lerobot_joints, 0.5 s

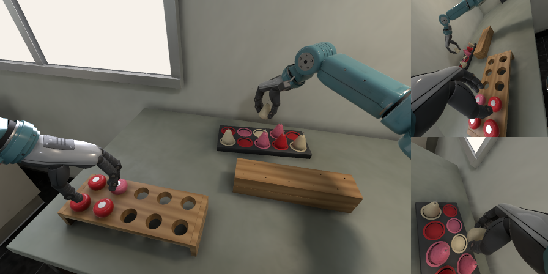R joints 93 50 -68 69 76 -65 4, 678 -370 110, 0 0 -100, 98 21 0, 32, tips 14 21 124, 21 68 126, 4 69 125. L joints 78 42 -49 111 89 -82 -12, 483 120 123, 0 0 -100, -27 96 0, 45, tips 16 -16 125, 24 -76 125, 7 -77 125. Torso joints 215. Base. Head -16 38. Camera 191 -24 442, 76 -22 -61, -28 -96 0
{"right_j1.pos": 93.3, "right_j2.pos": 50.1, "right_j3.pos": -67.6, "right_j4.pos": 68.5, "right_j5.pos": 76.0, "right_j6.pos": -65.3, "right_j7.pos": 4.5, "right_grip.pos": 33, "right_thumb_x.pos": 14.3, "right_thumb_y.pos": 21.5, "right_thumb_z.pos": 124.3, "right_index_x.pos": 21.2, "right_index_y.pos": 67.5, "right_index_z.pos": 125.6, "right_middle_x.pos": 4.3, "right_middle_y.pos": 68.7, "right_middle_z.pos": 125.5, "left_j1.pos": 77.9, "left_j2.pos": 42.1, "left_j3.pos": -49.5, "left_j4.pos": 111.2, "left_j5.pos": 88.7, "left_j6.pos": -81.7, "left_j7.pos": -12.3, "left_grip.pos": 47, "left_thumb_x.pos": 15.7, "left_thumb_y.pos": -16.4, "left_thumb_z.pos": 124.6, "left_index_x.pos": 23.5, "left_index_y.pos": -76.5, "left_index_z.pos": 125.5, "left_middle_x.pos": 6.7, "left_middle_y.pos": -76.8, "left_middle_z.pos": 125.3, "t1.pos": 215.5, "forward.pos": 0.0, "left.pos": 0.0, "turn_left.pos": 0.0, "pan.pos": -16.1, "tilt.pos": 37.9}

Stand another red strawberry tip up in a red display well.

{"right_j1.pos": 90.2, "right_j2.pos": 50.5, "right_j3.pos": -67.7, "right_j4.pos": 69.5, "right_j5.pos": 75.1, "right_j6.pos": -62.4, "right_j7.pos": 5.2, "right_grip.pos": 17, "right_thumb_x.pos": 15.8, "right_thumb_y.pos": 37.8, "right_thumb_z.pos": 120.8, "right_index_x.pos": 21.0, "right_index_y.pos": 57.5, "right_index_z.pos": 122.4, "right_middle_x.pos": 3.9, "right_middle_y.pos": 63.4, "right_middle_z.pos": 123.7, "left_j1.pos": 74.6, "left_j2.pos": 42.8, "left_j3.pos": -50.3, "left_j4.pos": 111.7, "left_j5.pos": 86.5, "left_j6.pos": -79.3, "left_j7.pos": -13.9, "left_grip.pos": 47, "left_thumb_x.pos": 15.5, "left_thumb_y.pos": -16.4, "left_thumb_z.pos": 124.6, "left_index_x.pos": 23.5, "left_index_y.pos": -76.7, "left_index_z.pos": 125.5, "left_middle_x.pos": 6.6, "left_middle_y.pos": -77.0, "left_middle_z.pos": 125.3, "t1.pos": 215.5, "forward.pos": 0.1, "left.pos": 0.0, "turn_left.pos": 0.0, "pan.pos": -16.2, "tilt.pos": 37.8}
